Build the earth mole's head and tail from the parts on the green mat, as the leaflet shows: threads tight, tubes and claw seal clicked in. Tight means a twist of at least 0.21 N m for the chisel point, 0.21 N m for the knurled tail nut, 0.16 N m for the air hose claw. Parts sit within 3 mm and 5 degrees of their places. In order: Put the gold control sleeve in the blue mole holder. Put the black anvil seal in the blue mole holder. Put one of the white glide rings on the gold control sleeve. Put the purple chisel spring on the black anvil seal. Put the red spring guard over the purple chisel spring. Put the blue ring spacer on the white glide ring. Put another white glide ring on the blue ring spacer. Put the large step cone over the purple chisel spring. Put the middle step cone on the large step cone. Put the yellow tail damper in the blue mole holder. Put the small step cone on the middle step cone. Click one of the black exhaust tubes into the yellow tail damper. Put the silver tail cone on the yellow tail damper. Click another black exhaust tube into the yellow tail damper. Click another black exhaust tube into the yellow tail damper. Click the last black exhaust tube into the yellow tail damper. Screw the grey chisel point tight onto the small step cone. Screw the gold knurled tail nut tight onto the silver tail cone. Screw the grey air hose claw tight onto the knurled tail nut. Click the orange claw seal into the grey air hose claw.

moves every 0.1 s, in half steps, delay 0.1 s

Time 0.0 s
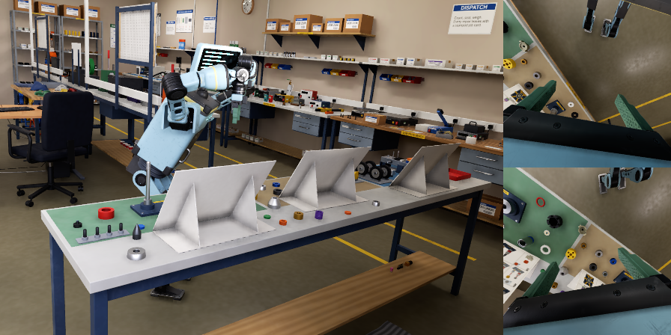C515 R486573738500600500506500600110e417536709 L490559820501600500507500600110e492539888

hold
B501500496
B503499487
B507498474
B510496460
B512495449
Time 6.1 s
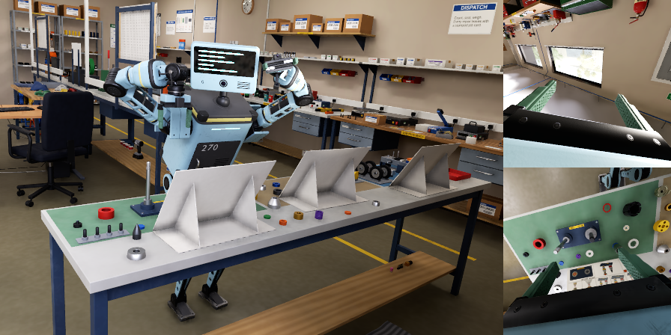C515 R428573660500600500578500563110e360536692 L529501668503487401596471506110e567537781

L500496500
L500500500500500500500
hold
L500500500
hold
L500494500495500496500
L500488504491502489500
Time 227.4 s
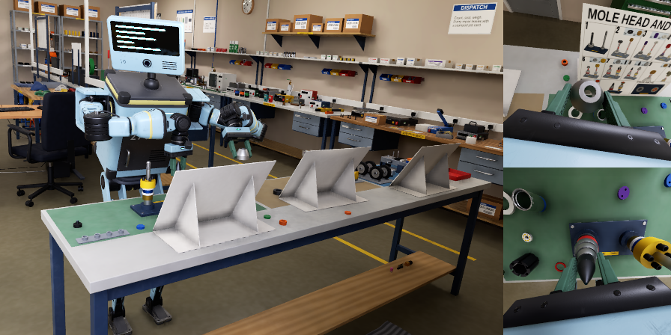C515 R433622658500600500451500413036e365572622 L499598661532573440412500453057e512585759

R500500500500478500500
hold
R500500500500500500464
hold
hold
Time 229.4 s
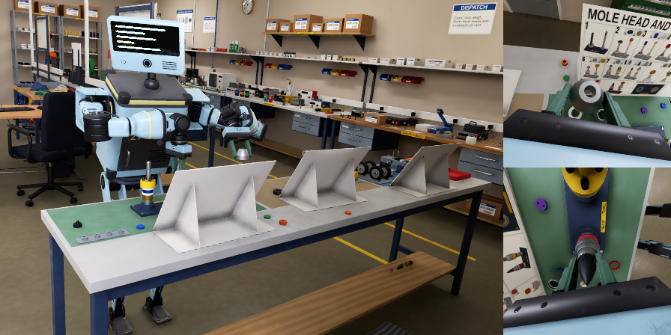C515 R433622659500600500424500565033e365572622 L499598661532573440412500453057e512585758

R499500498498500501500
hold
hold
R499500498500498500510
R499500498500498500504
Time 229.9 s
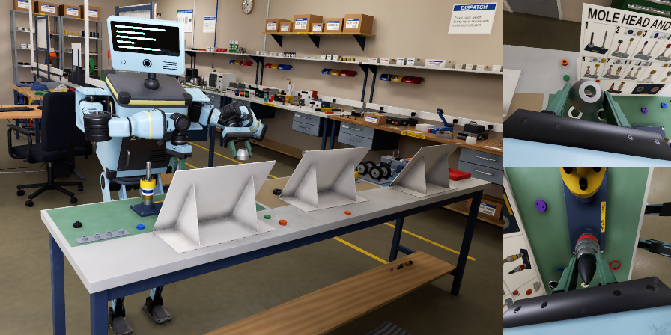C515 R433622659500600500424500565033e365572622 L499598661532573440412500453057e512585758

hold
hold
hold
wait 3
R500500500500458500500
R500500500500414500500
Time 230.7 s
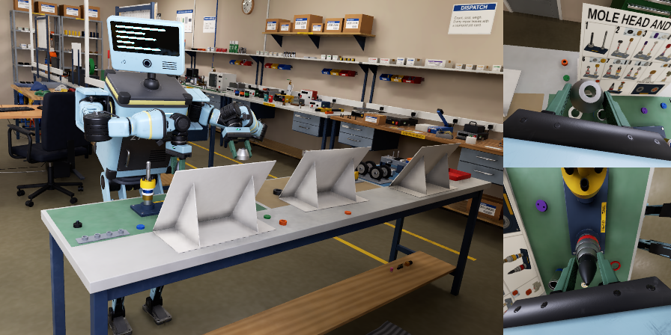C515 R433622658500600500421500562037e365572622 L499598661532573440412500453057e512585758

R500500500498398501500
R500500500498398501500
R500500500500398500500
R500500500500398500500
R498500501500398500500
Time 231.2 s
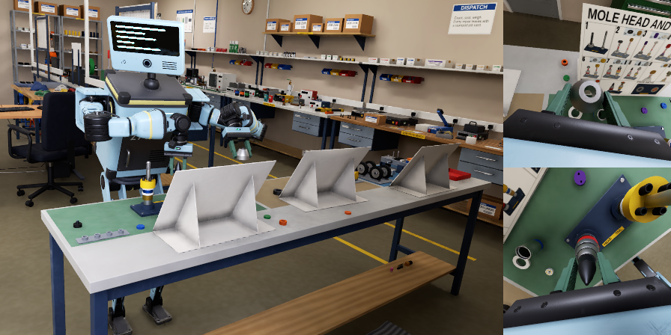C515 R433622658500600500402500481037e365572622 L499598661532573440412500453057e512585759

R498500501500398500500
R500500500500398500500
R500500500498398501500e500492500
R500500500497398499500
R500500500500398500500
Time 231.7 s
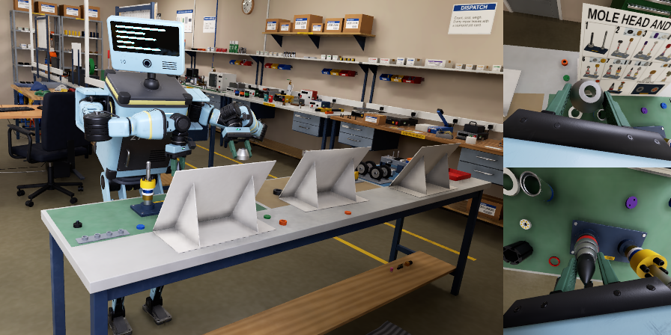C515 R433622658499600500460500408037e365571622 L499598661532573440412500453057e512585758

R498502501500396500500
R500500500500398500500
R500500500500398500500
R500500500500398500500
R500500500498398501500
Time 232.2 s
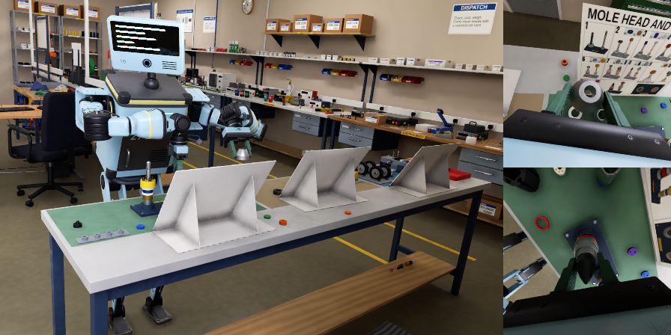C515 R433622658500600500553500415037e365571622 L499598661532573440412500453057e512585759

R500500500498404501500
R500500500500440500500
R500500500500478500500
hold
R498500501500500500463
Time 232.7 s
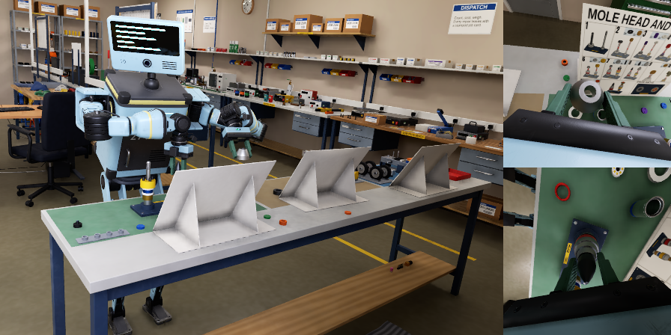C515 R433622658500600500594500465037e365571622 L499598661532573440412500453057e512585759

hold
hold
hold
R500500500500508500500
R500500500500542500500e500494500
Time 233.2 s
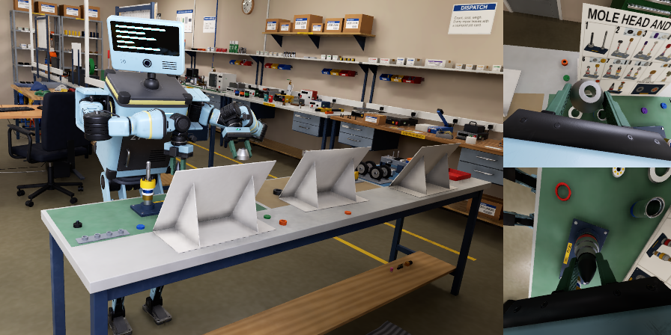C515 R433622658500600500593500464032e365571622 L499598661532573440412500453057e512585759

R500500500500578500500
R500500500500596500500
R500500500502598499500
R500500500502598499500
R500500500500598500500
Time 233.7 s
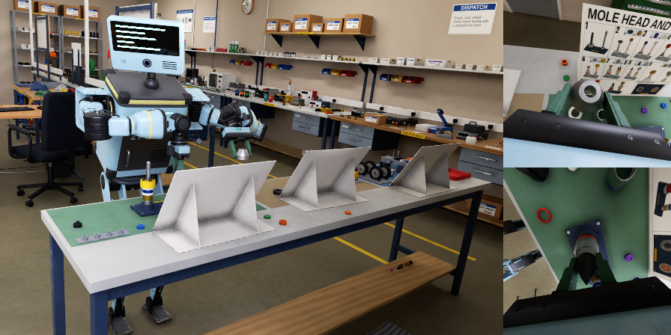C515 R433622659500600500542500409032e365571622 L499598661532573440412500453057e512585759

R502500499500598500500
R502500499500598500500e499496498
R501500497499600498500
R501500497499598498500
R501500497500598500500
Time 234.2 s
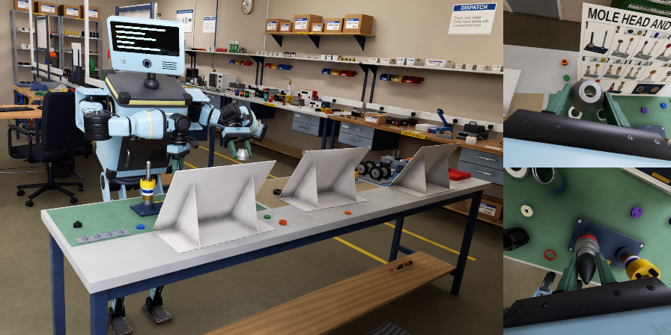C515 R433622659500600500461500408032e365571622 L499598661532573440412500453057e512585758

R501502497500600500500
R501502497500600500500
R501502497500598500500
R500502496500600500500e497498499
R498502497500600500500
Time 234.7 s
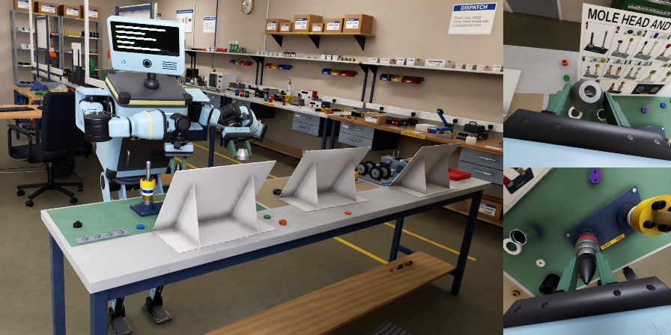C515 R433622659499600500401500486032e366572622 L499598661532573440412500453057e512585758

R500502496500598500500
R498502497500592500500
R498502497500558500500
hold
hold
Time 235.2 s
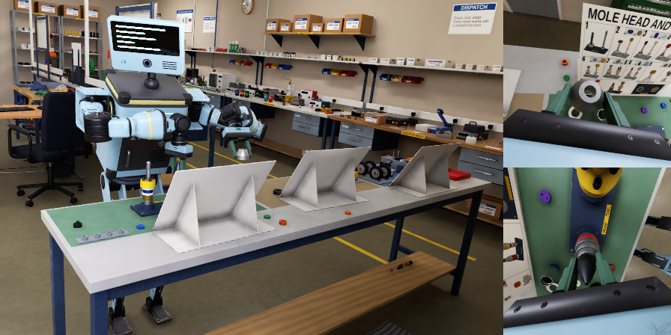C515 R433622659500600501416500554032e365573622 L499598661532573440412500453057e512585759

hold
R498502497498500501510
R498502497498500501504
hold
hold
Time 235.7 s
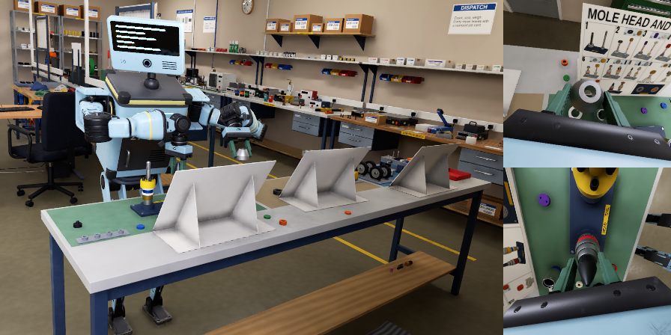C515 R433623658499600500417500556036e365573622 L499598661532573440412500453057e512585758

hold
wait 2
R500500500500456500500
R500500500500414500500
R500500500500400500500
R500500500499398498500
